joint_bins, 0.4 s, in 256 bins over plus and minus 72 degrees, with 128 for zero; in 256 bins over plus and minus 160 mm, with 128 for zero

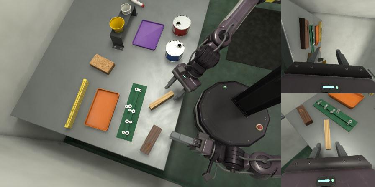R joints -21 26 -10 118 -7 -54 -148, 465 -229 50, 64 1 -77, 1 -100 0, 50. L joints 15 15 -39 77 -16 16 -73, 572 -72 116, 60 -80 0, 0 0 100, 56. Torso joints 836. Camera 655 -57 764, -10 -32 -94, -85 52 -9

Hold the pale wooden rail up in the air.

135 126 124 117 132 133 125 17 128 128 128 128 128 128 128 129 128
